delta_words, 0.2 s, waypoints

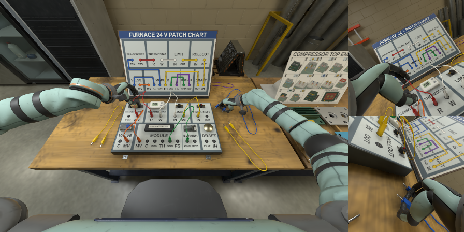R 306 566 451, 0 100 0, -70 0 71, 3, tips 15 27 90, 16 48 91, 6 37 54. L -172 365 359, 35 92 17, 6 16 -98, 37, tips 12 -15 104, 20 -64 105, 5 -64 105. Base. Head 0 49. Camera 572, 0 81 58, 100 0 0

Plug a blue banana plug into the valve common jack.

R left 1 up 51 near 1 tipaway 3 ccw 3 tipright 2 close 3t501506498i501495498m500501498 L right 0 tipaway 0 close 1t500500500i499501499m500500500 B501500500 E500499
